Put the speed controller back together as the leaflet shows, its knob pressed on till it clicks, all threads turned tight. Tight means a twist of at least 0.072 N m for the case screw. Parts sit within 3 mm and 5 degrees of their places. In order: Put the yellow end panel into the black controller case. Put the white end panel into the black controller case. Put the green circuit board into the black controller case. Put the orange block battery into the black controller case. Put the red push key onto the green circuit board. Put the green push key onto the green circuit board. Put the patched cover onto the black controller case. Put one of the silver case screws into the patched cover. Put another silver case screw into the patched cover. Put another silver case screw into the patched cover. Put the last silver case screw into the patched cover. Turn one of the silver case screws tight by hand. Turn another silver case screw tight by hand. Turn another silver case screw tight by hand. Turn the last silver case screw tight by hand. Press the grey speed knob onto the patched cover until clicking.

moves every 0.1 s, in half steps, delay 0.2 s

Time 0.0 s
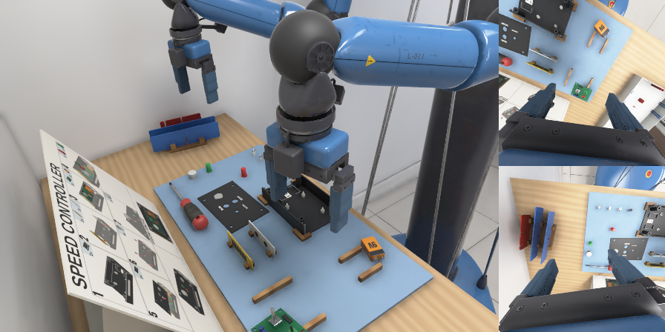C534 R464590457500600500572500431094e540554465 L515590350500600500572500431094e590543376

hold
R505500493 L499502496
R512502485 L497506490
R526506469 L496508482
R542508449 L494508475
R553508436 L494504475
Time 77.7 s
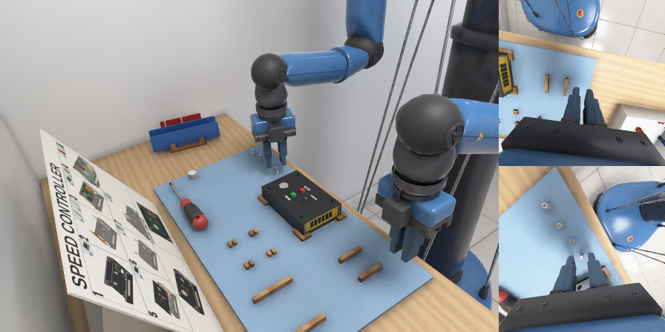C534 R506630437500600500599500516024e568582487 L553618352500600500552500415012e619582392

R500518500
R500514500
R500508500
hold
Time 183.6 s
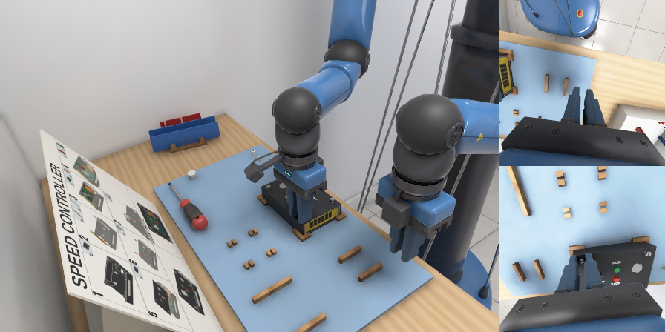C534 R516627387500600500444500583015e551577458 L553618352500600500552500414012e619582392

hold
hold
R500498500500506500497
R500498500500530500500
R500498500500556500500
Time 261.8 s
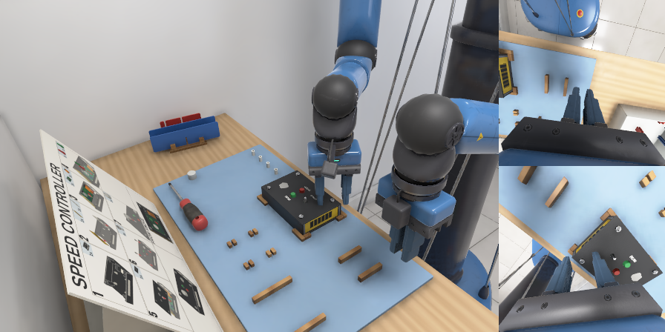C534 R533628398501600500400501507039e559581472 L553618352500600500552500414012e619582392

R456466522499478502500
R442480533500470500500
R430492538501464498500
R417500544500460500500
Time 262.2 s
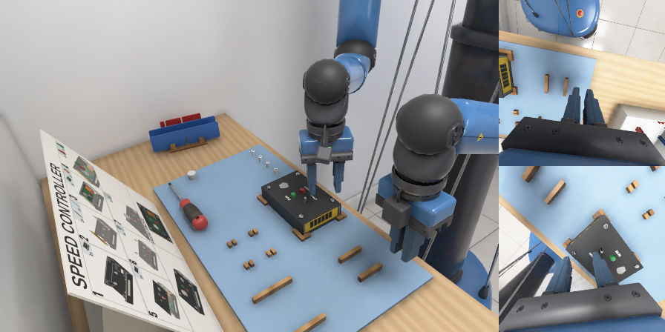C534 R528621400500600499400500498039e559581472 L553618352500600500552500414012e619582392

R409502547500456500500
R407502550502454501500
R407500550501454503500
R407500550501452503500
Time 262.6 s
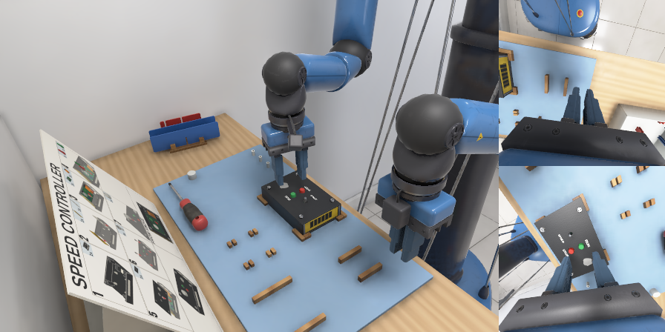C534 R511620410501600499405501468039e555581473 L553618352500600500552500414012e619582392

R407500548502452501500
R407502548500454500500
R406502549499454502500
R406502549501452503500
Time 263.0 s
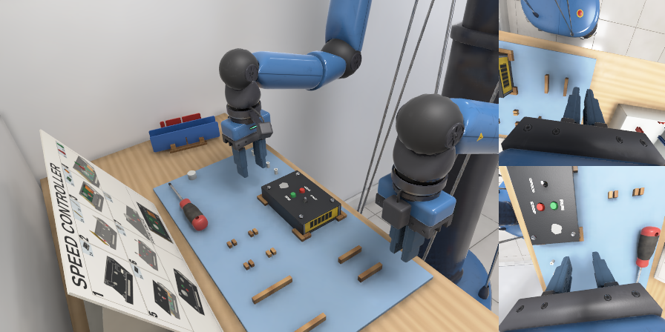C534 R490620421501600500423501437039e549580472 L553618352500600500552500414012e619582392

R407500548502454501500
R412500546502456501500
R418504543501458503500
R434514535499466502500
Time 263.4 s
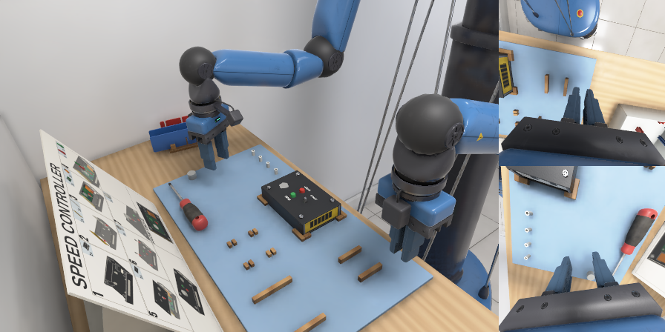C534 R469621432501600500450500414039e538577470 L553618352500600500552500414012e619582392

R452524526500476500500
R475528514502486501500
R491524504
hold
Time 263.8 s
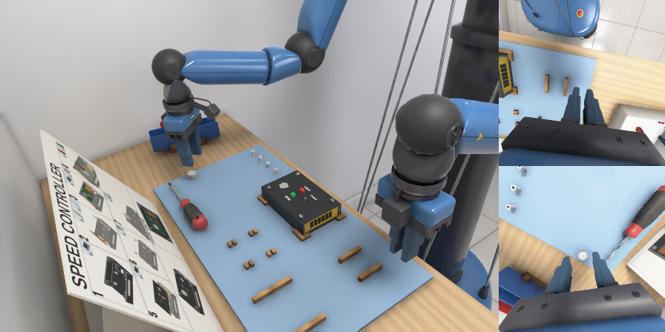C534 R455624440501600500474500404039e528573470 L553618352500600500552500414012e619582392

R500502500
hold
hold
hold
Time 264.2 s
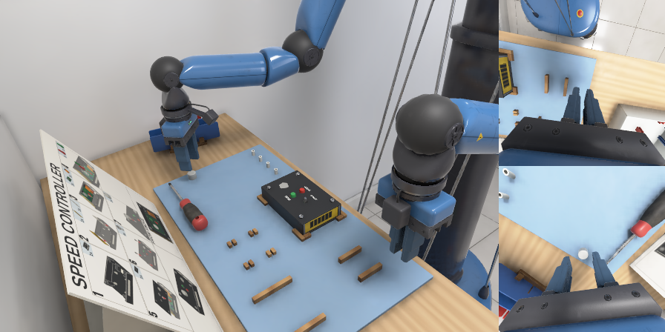C534 R453627441501600500476501403039e527573470 L553618352500600500552500414012e619582392

R500500500500500500490
hold
hold
hold
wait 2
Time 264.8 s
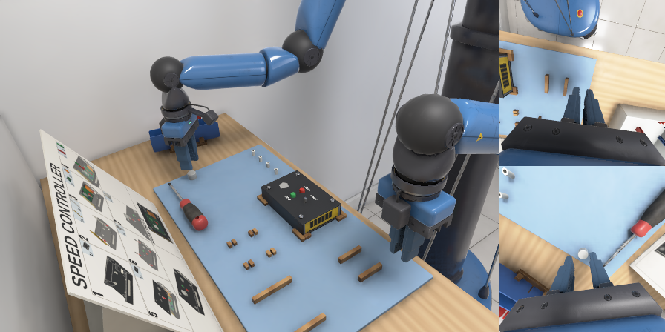C534 R453627441501600500476501403029e527573470 L553618352500600500552500414012e619582392

R500504500
R500514500
R498526499
R497534496
R499532497499500502500
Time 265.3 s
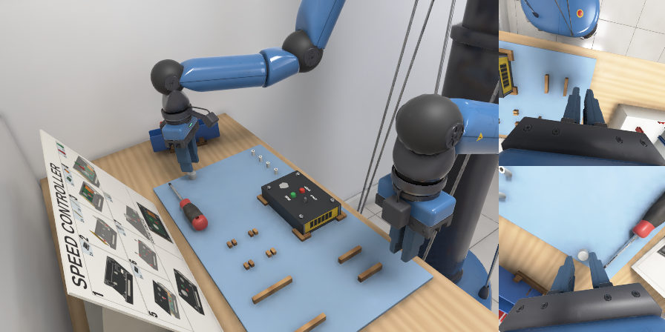C534 R453629441501600500476501403029e527573470 L553618352500600500552500414012e619582392

R500524500
R500514500
hold
hold
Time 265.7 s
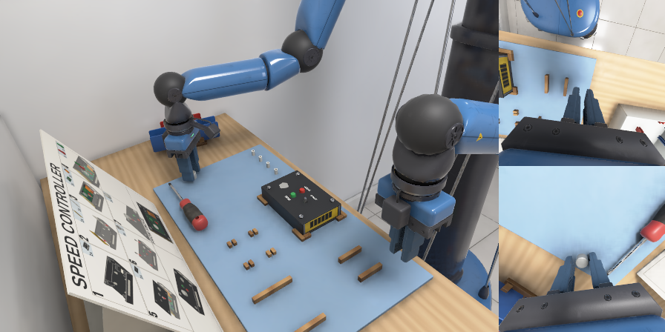C534 R453636440500600500476500403029e527573470 L553618352500600500552500414012e619582392

hold
hold
R500500500500500500470
hold
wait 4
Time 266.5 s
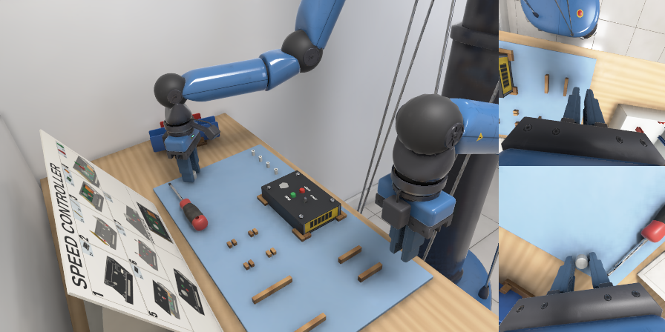C534 R453636440500600500476500403024e527573470 L553618352500600500552500414012e619582392

R500492500
R502478501500498500500
R502458501500492500500
R502438501501486498500
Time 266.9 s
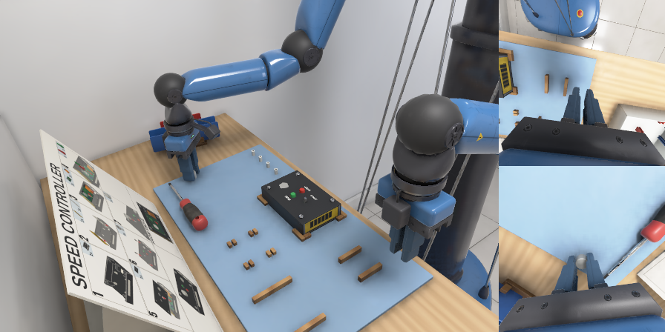C534 R453636440500600500476500403020e527573470 L553618352500600500552500414012e619582392

R510432494501482498500
R525440484500478500500
R544458473500476500500
R560478464501478498500
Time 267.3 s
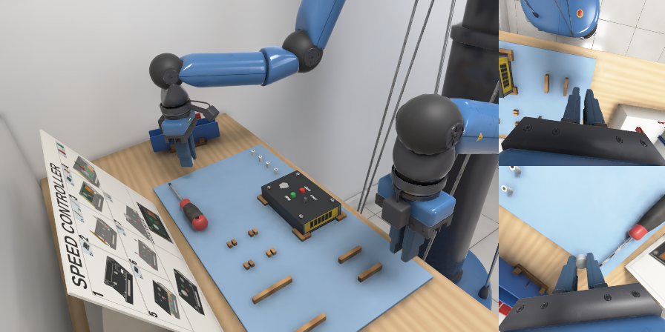C534 R454623440500600500485500401020e527573470 L553618352500600500552500414012e619582392

R571494456501480498500
R578500451498478499500
R585500450498476499500
R586500449500476500500
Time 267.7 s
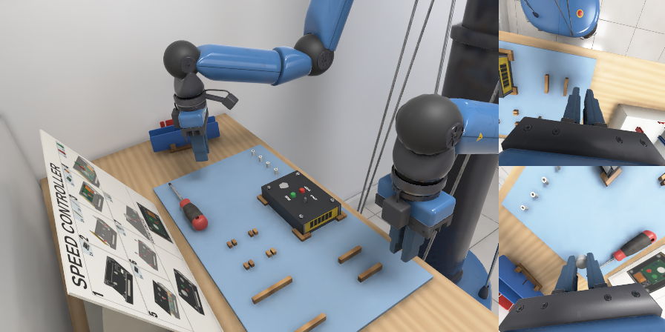C534 R466618432500600501502501400020e535576469 L553618352500600500552500414012e619582392

R585500448500478500500
R586500449499478497500
R586500449499476497500
R585500448500476500500
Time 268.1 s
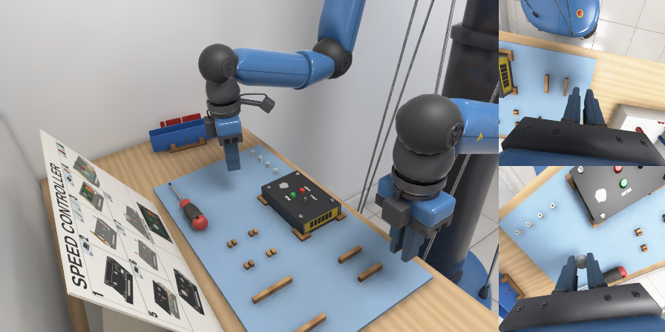C534 R485618421499600500520501402020e545579469 L553618352500600500552500414012e619582392

R585500448500476500500
R584500449499478497500
R576500455499480497500
R564500461498482499500
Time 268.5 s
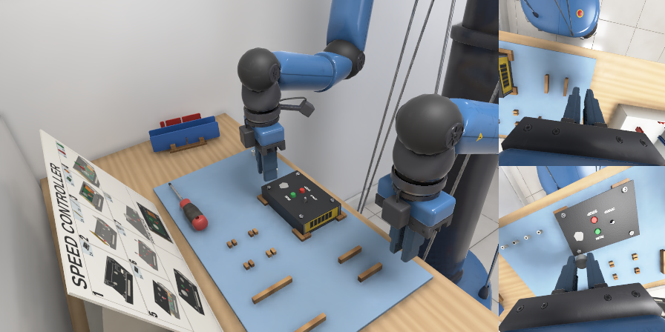C534 R504618409499600501538501407020e552580469 L553618352500600500552500414012e619582392

R547500471498486499500
R531500480498492499500
R515500490500496500500
R505500496
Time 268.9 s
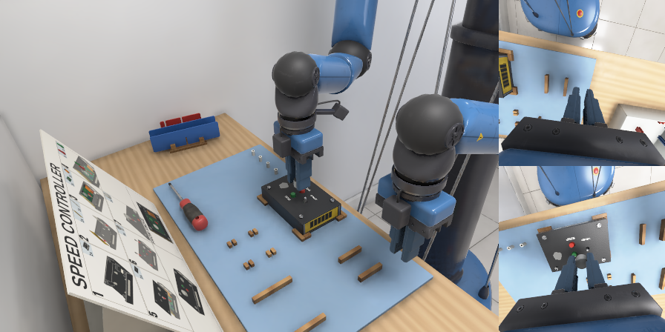C534 R517618401500600500549500413020e555580468 L553618352500600500552500414012e619582392

hold
R500498500
hold
hold
hold
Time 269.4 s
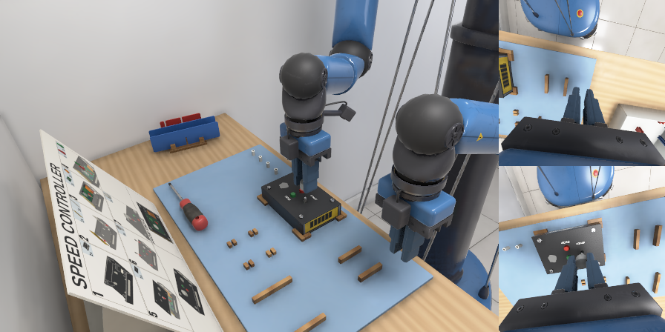C534 R520618399500600500552500414020e555580467 L553618352500600500552500414012e619582392

hold
R500502500
R500508500
R500510500
R500510500
R500510500
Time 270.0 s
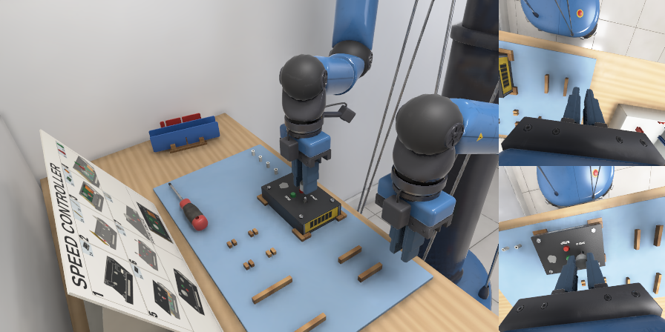C534 R520619399500600500552500414020e555580467 L553618352500600500552500414012e619582392

R500510500
R500510500
R500510500
R500510500
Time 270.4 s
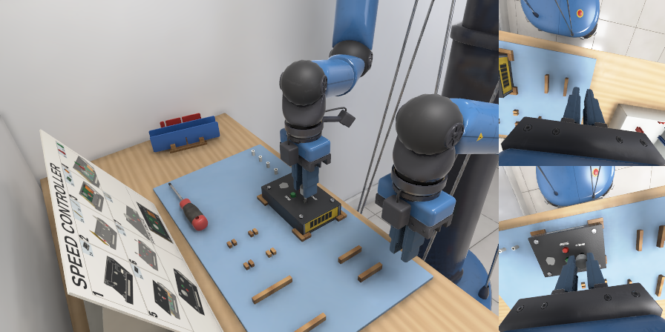C534 R520621399500600500552500414020e555580468 L553618352500600500552500414012e619582392

R500510500
R502510501
R502510501
R500510500
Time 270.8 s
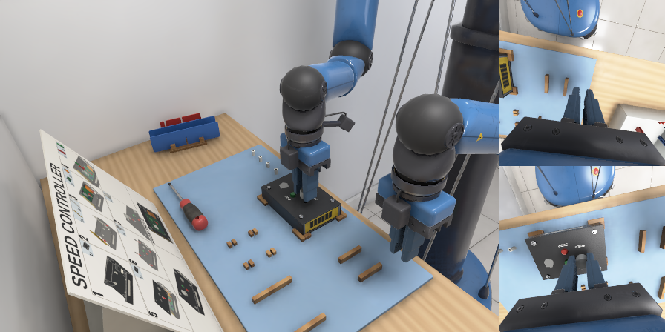C534 R520623399500600500552500414020e555580468 L553618352500600500552500414012e619582392

R500510500
R500512500
R500510500
R500510500
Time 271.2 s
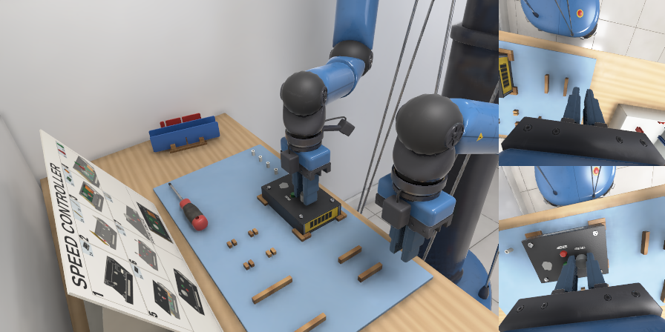C534 R520626399500600500552500414020e556580469 L553618352500600500552500414012e619582392

R500514500
R500516500
hold
hold
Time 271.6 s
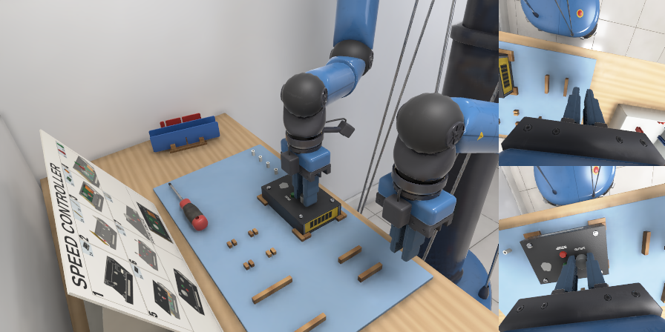C534 R520627399499600500552500414020e556580469 L554618353500600500552500414012e619582392

R498500499
hold
hold
hold
R500500500
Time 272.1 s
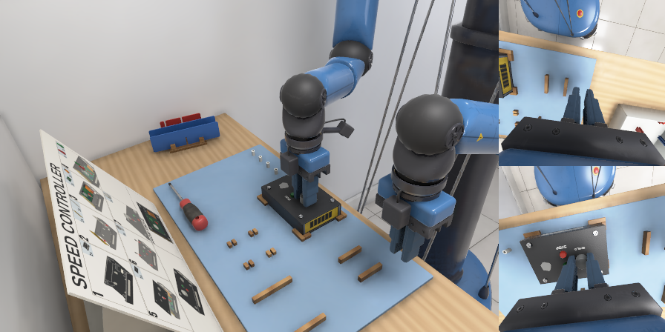C534 R520626398500600500552500414020e556580469 L553618352500600500552500414012e619582392

hold
hold
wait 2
R500500500500500500513
hold
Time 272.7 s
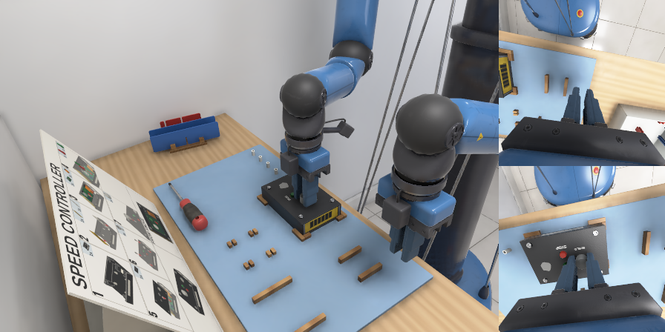C534 R520626398500600500552500414020e556580469 L553618352500600500552500414012e619582392

hold
hold
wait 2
R502496501
R501488503
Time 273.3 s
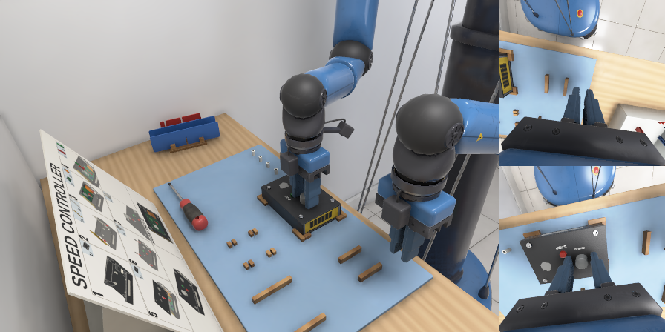C534 R520627398500600500552500414033e556580469 L553618352500600500552500414012e619582392

R495478513
R486466531
R475470550
R467482562
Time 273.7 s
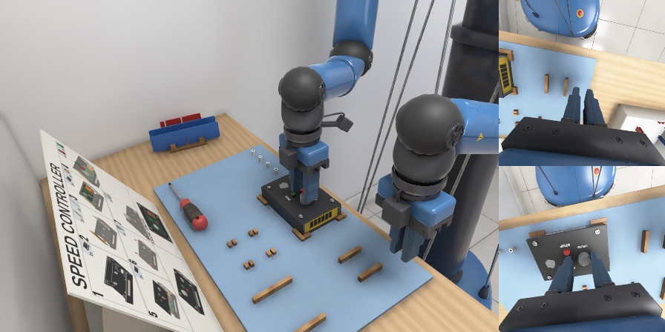C534 R519623401500600500552500414033e556580469 L553618352500600500552500414012e619582392

R461494574
R456498583
R453498588
R451498592
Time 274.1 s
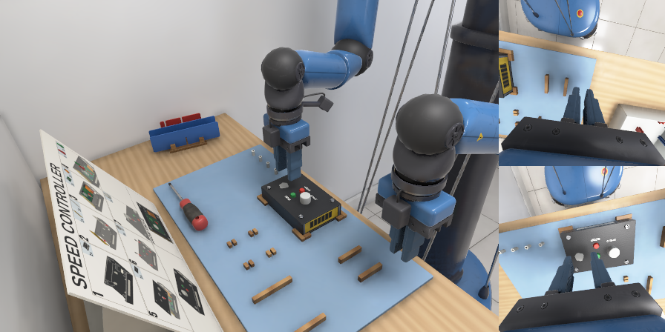C534 R511619415500600500552500414033e557581476 L553618352500600500552500414012e619582392

R451498592
R452498590
R451498592
R452498590
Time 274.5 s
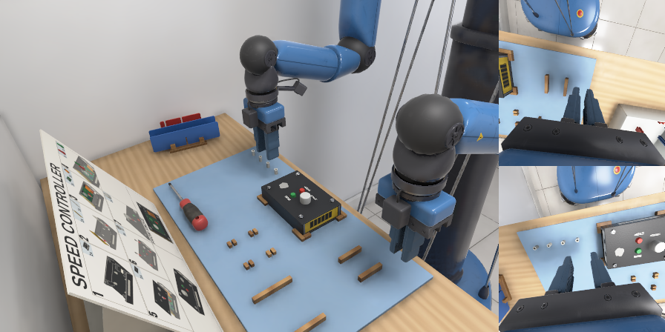C534 R502619433500600499552499414033e561582482 L553618352500600500552500414012e619582392

R456498583
R462500571
R472500553
R481498535
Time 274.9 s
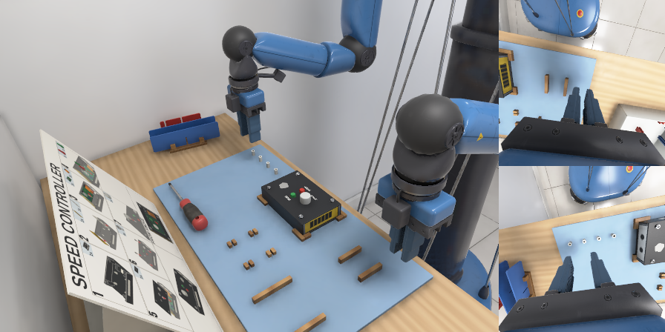C534 R491619455500600499552499414033e562582484 L553618352500600500552500414012e619582392

R488498518
hold
R500500500
hold
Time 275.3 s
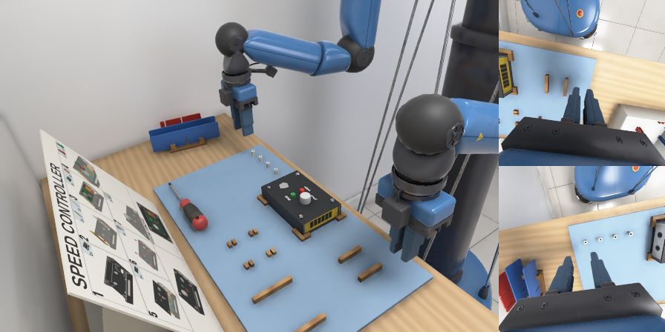C534 R487618461500600500552500414033e561582484 L553618352500600500552500414012e619582392

hold
hold
hold
hold
